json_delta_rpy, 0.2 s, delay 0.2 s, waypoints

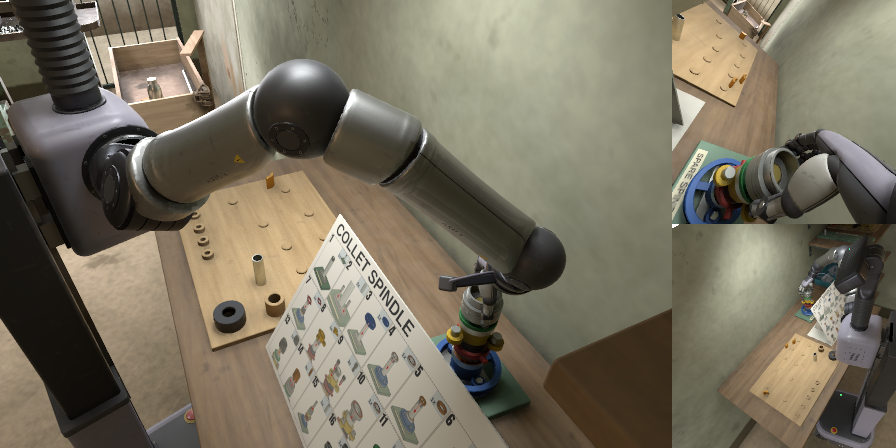R 414 -466 195, 1 0 -100, 73 69 0, 64, tips 13 1 105, 18 78 106, 3 77 105, -11 78 102. Base. Camera -54 -717 730, 48 62 -62, 79 -62 -1

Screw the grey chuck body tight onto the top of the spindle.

{"arm": {"position": {"x": -1.5, "y": -0.3, "z": 0.0}, "rotation": {"roll": -0.1, "pitch": 0.3, "yaw": 54.9}, "thumb": {"thumb_x": -0.2, "thumb_y": 0.1, "thumb_z": 0.0}, "index": {"index_x": 0.0, "index_y": -0.2, "index_z": 0.0}, "middle": {"middle_x": 0.0, "middle_y": 0.1, "middle_z": 0.0}, "ring": {"ring_x": 0.0, "ring_y": 0.2, "ring_z": 0.0}}, "base": {"forward": 0.2, "left": 0.0, "turn_left": 0.0}}
